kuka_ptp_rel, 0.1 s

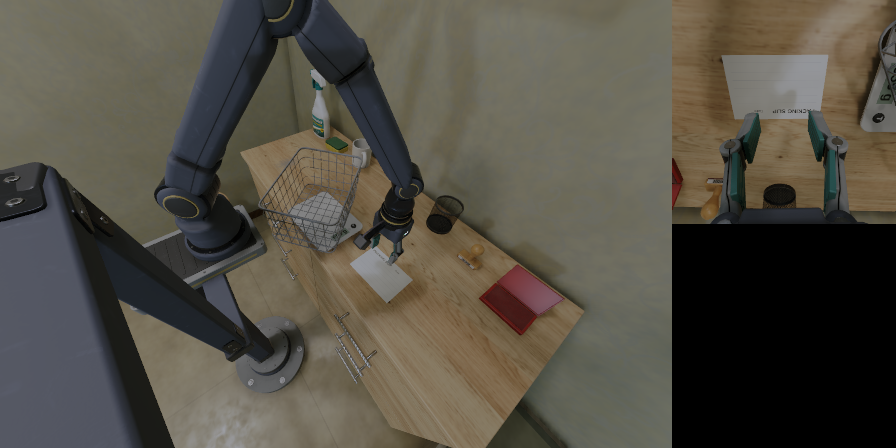R joints 31 34 -3 114 4 33 -43, 431 -209 98, 0 1 -100, -11 99 1, 50. Camera 154 -397 581, 36 52 -77, 82 -57 0

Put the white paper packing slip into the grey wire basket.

PTP_REL {A1 0.07, A2 1.12, A3 -0.08, A4 -0.13, A5 0.08, A6 -1.05, A7 0.09}
